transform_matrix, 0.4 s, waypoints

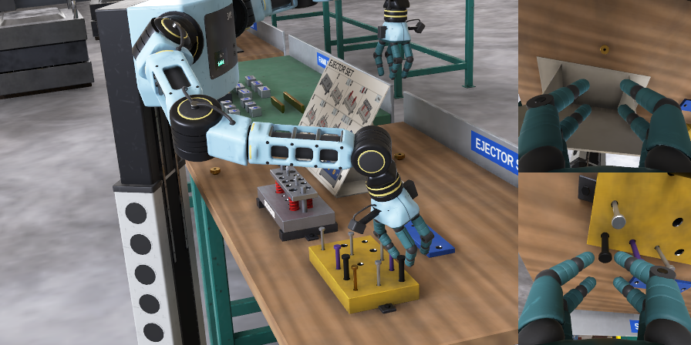R 572 -375 909, 24 25 -94, -71 70 0, 23, tips 19 -20 131, 19 19 131, -19 19 131, -19 -19 131. L 460 358 1071, -7 -5 -100, 65 -76 0, 36, tips 19 26 131, 19 -26 131, -19 -26 131, -19 26 131. Base. Camera 702 -1615 1521, -29 90 -34, 96 28 -8
right matrix: -0.658 -0.714 0.240 0.572 -0.670 0.701 0.246 -0.375 -0.343 0.001 -0.939 0.909; gripper: 0.023; thumb: 0.019 -0.020 0.131; index: 0.019 0.019 0.131; middle: -0.019 0.019 0.131; ring: -0.019 -0.019 0.131
left matrix: 0.757 0.650 -0.066 0.460 0.648 -0.760 -0.053 0.358 -0.084 -0.003 -0.996 1.071; gripper: 0.036; thumb: 0.019 0.026 0.131; index: 0.019 -0.026 0.131; middle: -0.019 -0.026 0.131; ring: -0.019 0.026 0.131
base: 0.000 0.000 0.000

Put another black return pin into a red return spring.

right matrix: -0.658 -0.713 0.240 0.571 -0.670 0.701 0.245 -0.375 -0.343 0.000 -0.939 0.908; gripper: 0.013; thumb: 0.019 -0.015 0.131; index: 0.019 0.014 0.131; middle: -0.019 0.015 0.131; ring: -0.019 -0.014 0.131
left gripper: 0.035; thumb: 0.019 0.026 0.132; middle: -0.019 -0.026 0.132
